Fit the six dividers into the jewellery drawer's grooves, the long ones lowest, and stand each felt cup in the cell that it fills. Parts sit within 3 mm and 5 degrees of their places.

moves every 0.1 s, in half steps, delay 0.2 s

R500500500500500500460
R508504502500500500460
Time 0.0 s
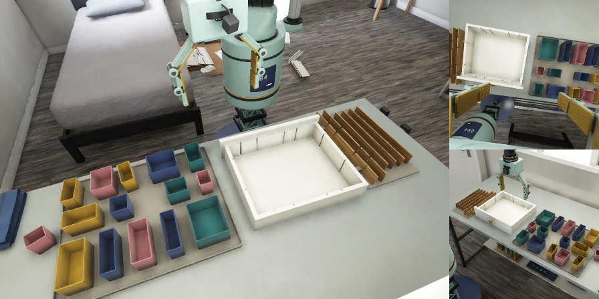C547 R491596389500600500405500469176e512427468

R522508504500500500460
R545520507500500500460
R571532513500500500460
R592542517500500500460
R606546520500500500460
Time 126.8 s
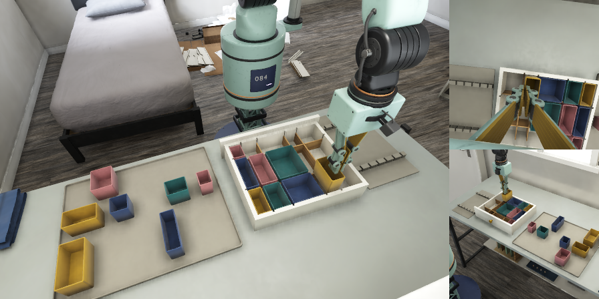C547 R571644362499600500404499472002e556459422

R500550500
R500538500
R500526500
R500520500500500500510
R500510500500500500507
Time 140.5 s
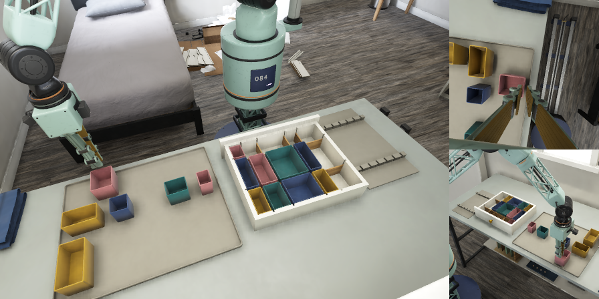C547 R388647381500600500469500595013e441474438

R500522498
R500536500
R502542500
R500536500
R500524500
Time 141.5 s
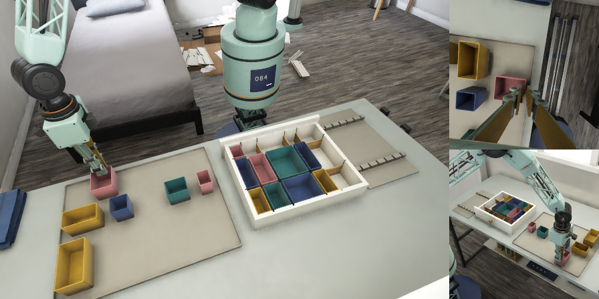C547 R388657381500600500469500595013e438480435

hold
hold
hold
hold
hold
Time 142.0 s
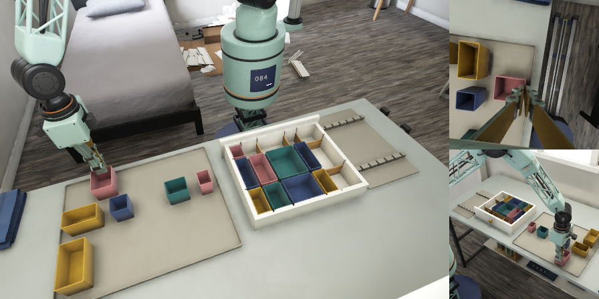C547 R388657381500600500469500595002e438480435

hold
R500484500
R500464500
R502430500
R508406500
R539400500
R574416497
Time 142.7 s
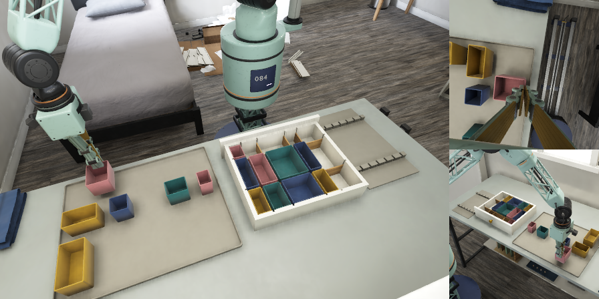C547 R389643381499600499469501595002e443471440

R605450497
R625476497
R632496494503502496500
R633500497
R631502496
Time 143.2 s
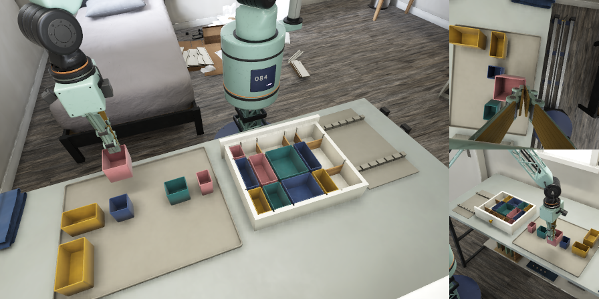C547 R413631380498600499469500595002e459458443

R631502496
R633500497
R633500497
R633500497
R633502499499502494500
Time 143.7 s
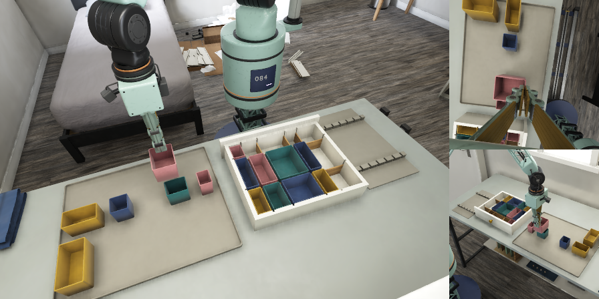C547 R448631379498600500470500595002e479451440

R633502497
R631502496
R631502496
R631502496
R633500497
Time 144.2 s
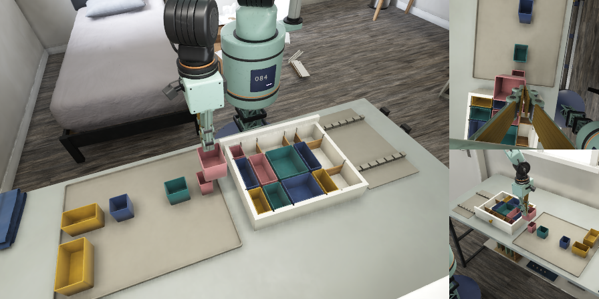C547 R483631377498600499471500596002e499446438

R633502497
R633502499
R633502497499502496500
R633502497
R633502497
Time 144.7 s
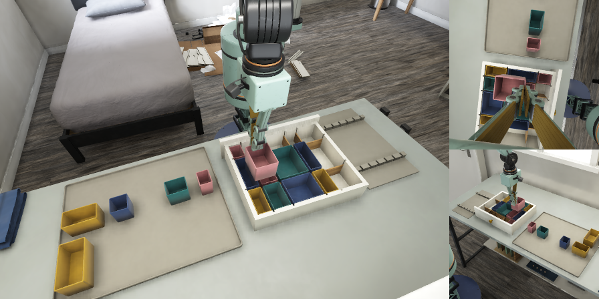C547 R522631376498600499472500596002e525444436

R632502494
R632500494
R631502496
R629504498499500494500
R613508497
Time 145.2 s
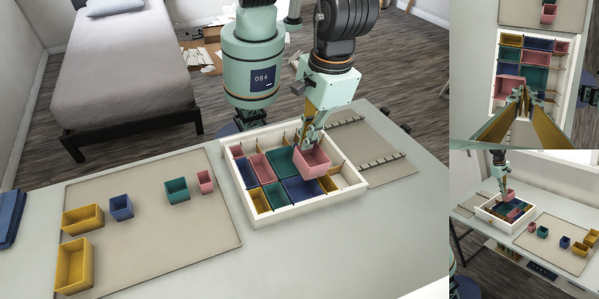C547 R554631375498600499472500596002e543445436

R590512498
R558516498
R531518498
R512512500
R504506501
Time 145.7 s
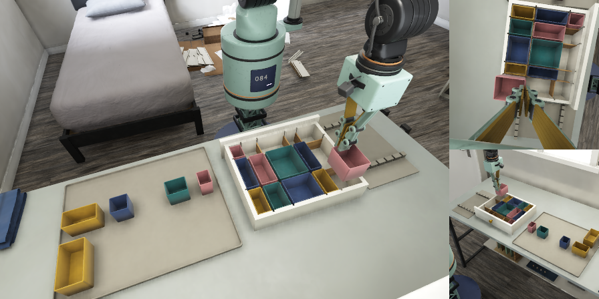C547 R577633374499600499472501596002e559448435

hold
hold
R500510500
R500518500
R500526500
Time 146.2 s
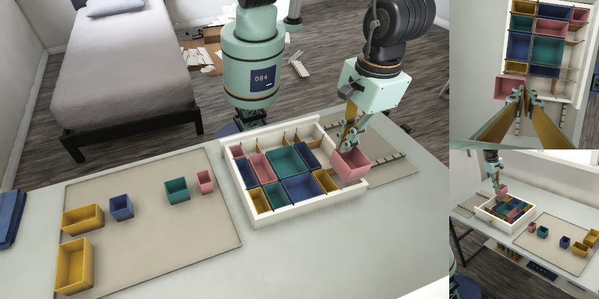C547 R578634374501600498472502596002e559449434

R500528502
R500534500
R500538500
R500548500
R500552500
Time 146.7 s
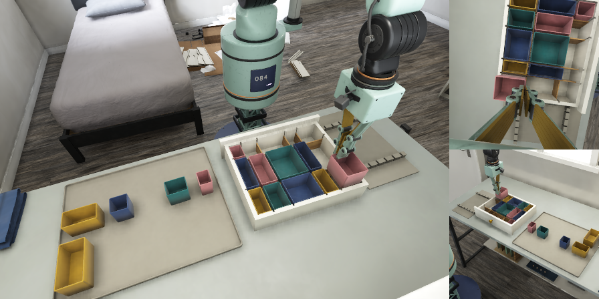C547 R578642374500600499472501596002e560453429

R500550500
R500540500
R500528500
R500518500500500500510
R500508500500500500507
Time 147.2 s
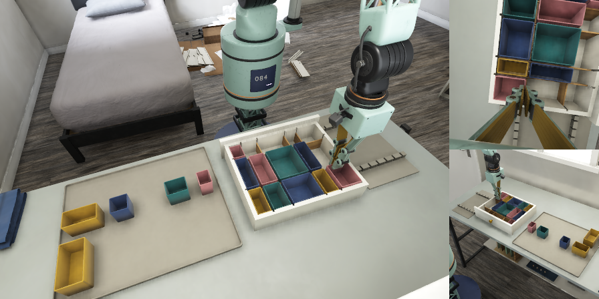C547 R578655374500600499472501596002e563462421

hold
hold
hold
hold
R500486500
R496466499
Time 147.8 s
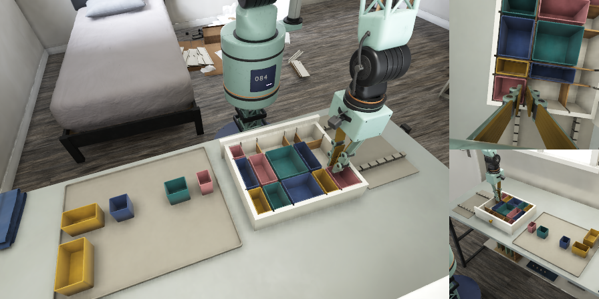C547 R578657374500600499472501596013e564463419

R478442496
R454432486
R419448475
R392474468
R377492463
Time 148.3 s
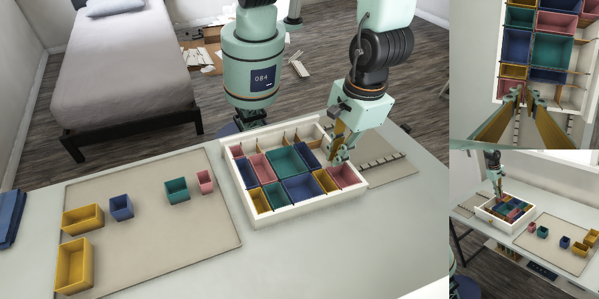C547 R571644372501600498472502596013e554454426

R375498464
R375502464
R375502464499498504500
R373500462
R375502462
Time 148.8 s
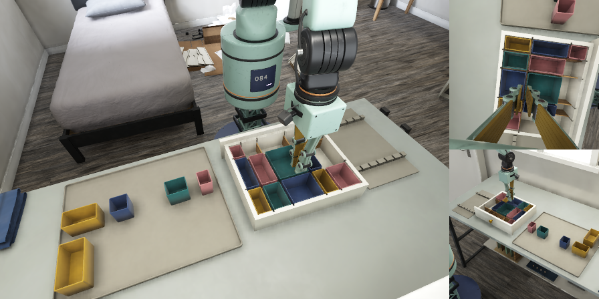C547 R538642363502600499472501596013e531455422

R375504464
R375502464
R373500464
R375502462501500504500
R375504464
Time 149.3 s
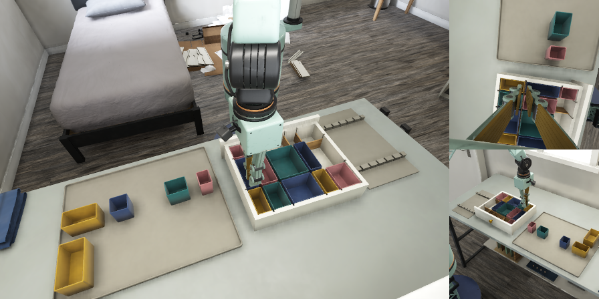C547 R508642354502600499471501596013e514459419

R373504462499498506500
R373500464
R375502462
R375504462499500504500
R375504464
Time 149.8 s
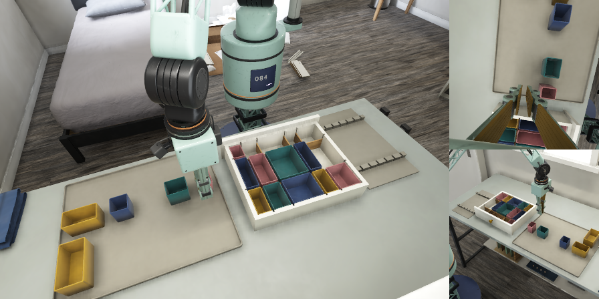C547 R474642345502600500470500595013e494466416

R375502462
R375502462
R375502462
R375504462
R375504462497498504500
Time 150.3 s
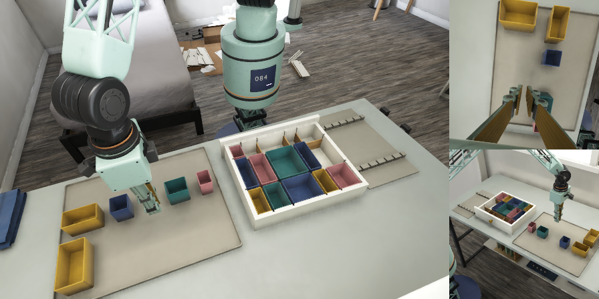C547 R437642334502600501470500595013e471480413

R373504462
R375504462
R379506463
R396514469
R419520475
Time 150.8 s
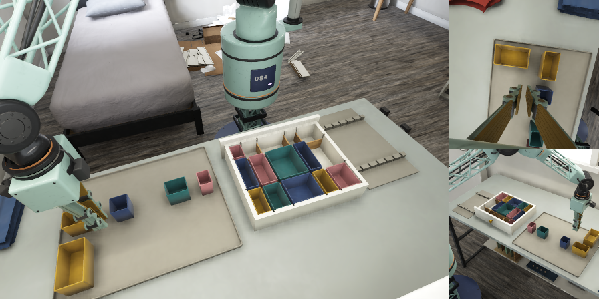C547 R407642325502600501469500595013e456494410

R452524484
R475526491
hold
R498506500
R500500500499500504500
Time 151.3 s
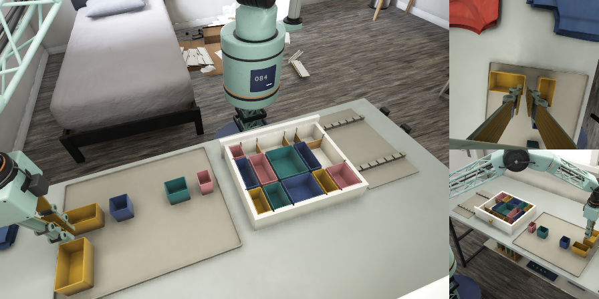C547 R388646320502600501469500595013e446509408

R500502498
hold
hold
hold
R498510500
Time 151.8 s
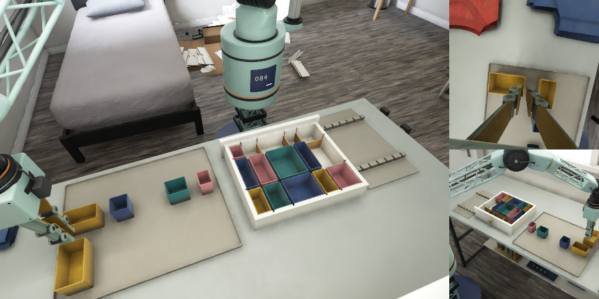C547 R388647320500600500469500595013e446509407

R496522499
R496536499
R500542500
R500536500
R500524500
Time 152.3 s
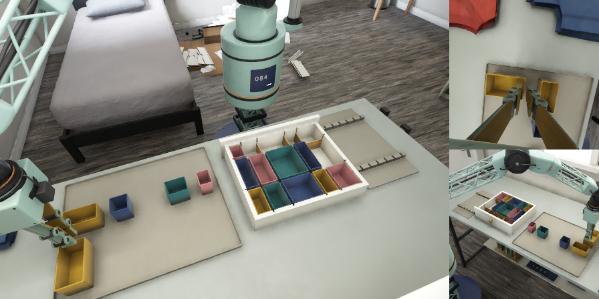C547 R388654320500600500469500595013e445513406

hold
R500504500
hold
R500500500500500500487
hold
hold
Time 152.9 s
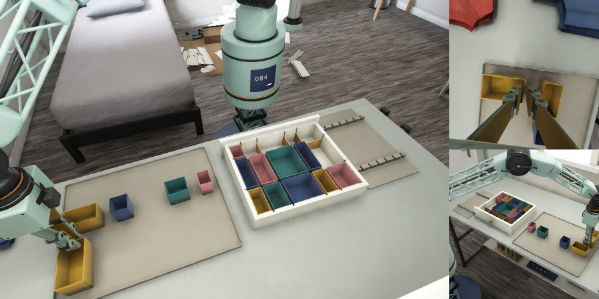C547 R388657320500600500469500595013e445515405

hold
hold
hold
R500486500
R500466500
R500430500
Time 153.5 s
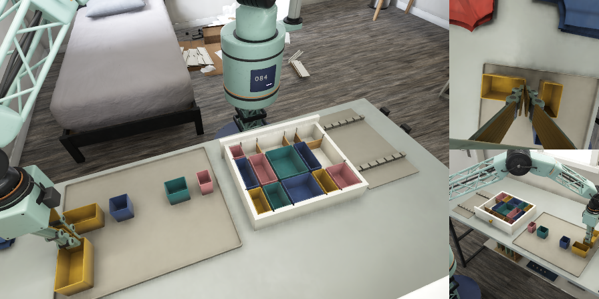C547 R388657320500600500469500595002e445515406

R505406503
R533400517
R565414530
R594444542
R608472551
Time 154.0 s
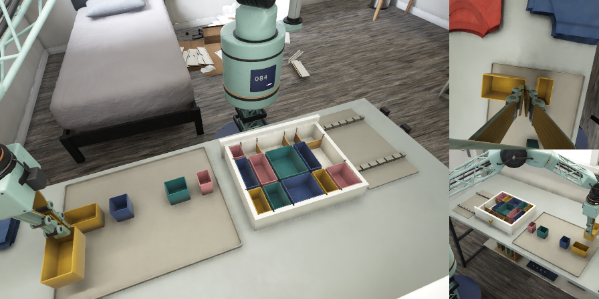C547 R392637322500600499469501595002e452495412

R615494554
R617498555
R617500555
R617500555503502495500
R617500555
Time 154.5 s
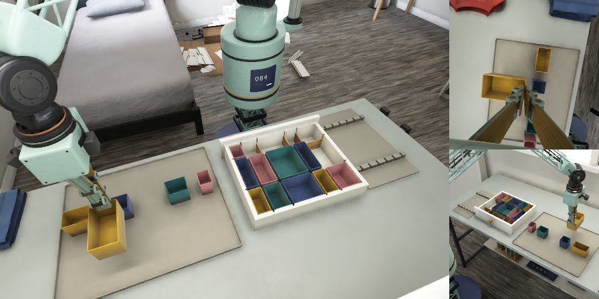C547 R419631334498600498469501595002e466476419

R617500555
R617502555
R615500554
R616500552503500496500
R617500555
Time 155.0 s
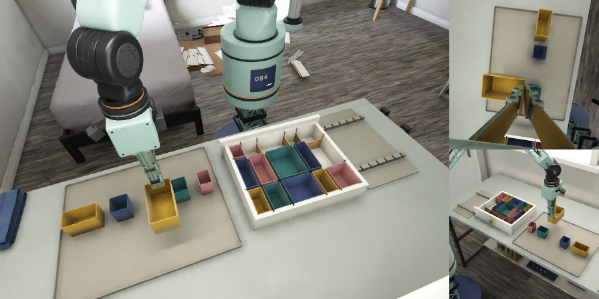C547 R450631349499600498470501595002e483461425

R617500555
R617502555
R615502554503502495500
R615500554
R617500555501500496500
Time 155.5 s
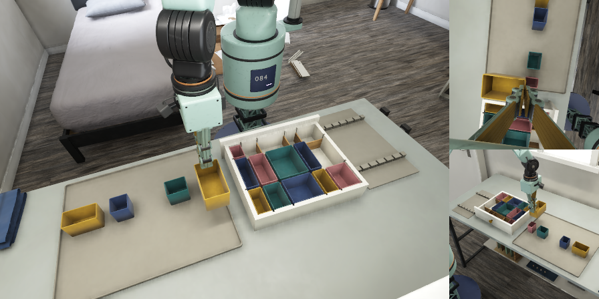C547 R482631364498600498470502595002e501450432

R617502555
R617502555
R617500555503500495500
R617500555
R617502555
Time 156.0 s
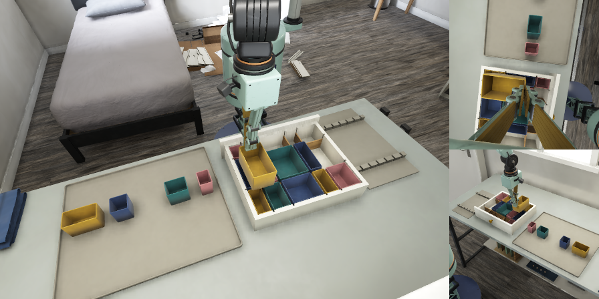C547 R516631380498600497471502596002e524442439

R618502553
R618502553
R616502552
R613502554501502494500
R597506544
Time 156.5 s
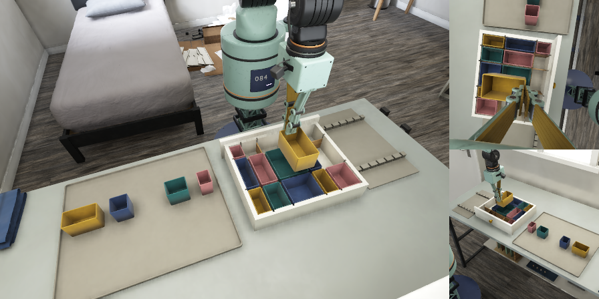C547 R545631393498600497471502596002e540439444

R576512536
R550518523
R528518512
R512512502
hold
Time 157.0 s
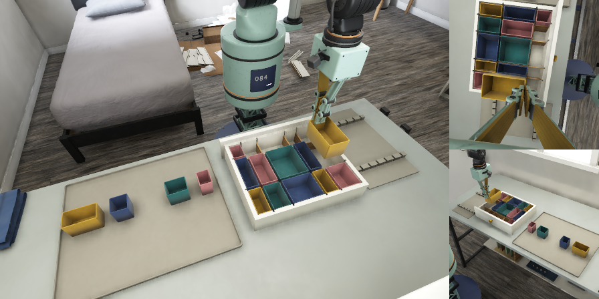C547 R568633404499600497472503596002e555439448

hold
R500510500
R502520500
R502526500
R500528500
